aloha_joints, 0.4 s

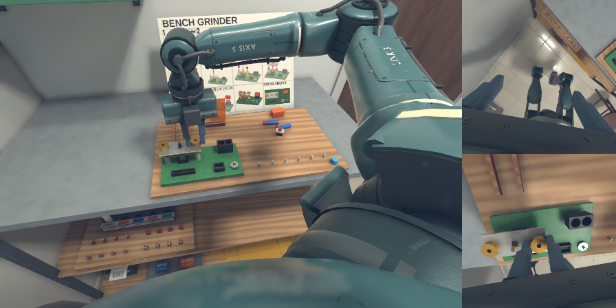R joints 104 52 -105 107 -83 84 -102, 444 -235 95, 0 0 -100, -42 -91 0, 24. L joints 147 40 -114 101 134 -98 55, 376 179 340, 0 0 -100, 0 -100 0, 110. Torso joints 334. Base. Head -40 46. Camera 91 -52 443, 53 -45 -72, -65 -76 0
[2.562, 0.692, -1.994, 1.762, 2.331, -1.705, 0.958, 1.00, 1.812, 0.915, -1.831, 1.874, -1.454, 1.464, -1.776, 0.22, 0.334, 0.000, 0.000, 0.000, -0.702, 0.800]

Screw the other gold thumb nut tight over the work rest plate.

[2.564, 0.691, -1.992, 1.757, 2.333, -1.709, 0.955, 1.00, 1.853, 0.903, -1.881, 1.871, -1.431, 1.442, -0.882, 0.00, 0.332, 0.000, 0.000, 0.000, -0.702, 0.800]
